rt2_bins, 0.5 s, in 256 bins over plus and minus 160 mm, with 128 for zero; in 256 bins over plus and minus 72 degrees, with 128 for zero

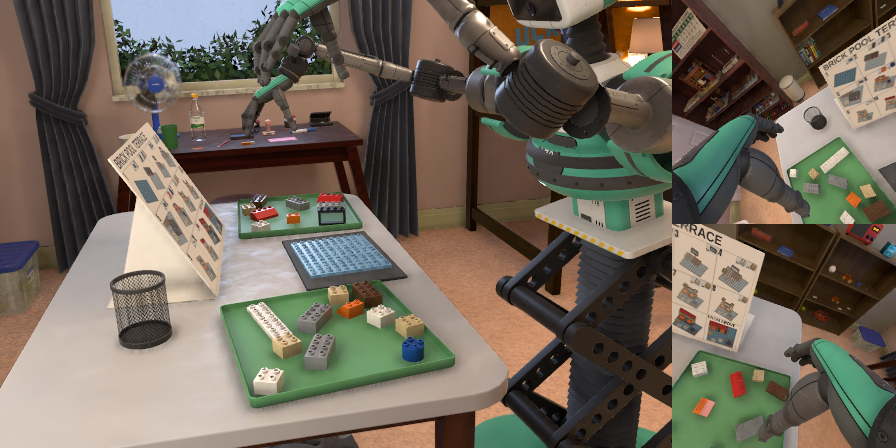R 542 -589 215, 2 26 -97, 95 -31 -6, 96, tips 15 -12 123, 21 106 124, 4 106 125, -13 107 122, -28 104 102. L 610 69 393, 0 1 -100, -100 0 0, 96, tips 15 12 123, 21 -106 124, 4 -106 125, -13 -107 122, -28 -104 102. Base. Camera 831 966 459, -26 -92 -30, -96 29 -4

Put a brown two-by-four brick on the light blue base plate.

0 148 108 120 113 131 124 0 128 128 128 128 128 128 128 128 128 128 128 128 128 128 128 128 128 128 128 128 128 0 128 128 128 128 128 128 128 128 128 128 128 128 128 128 128 128 128 128
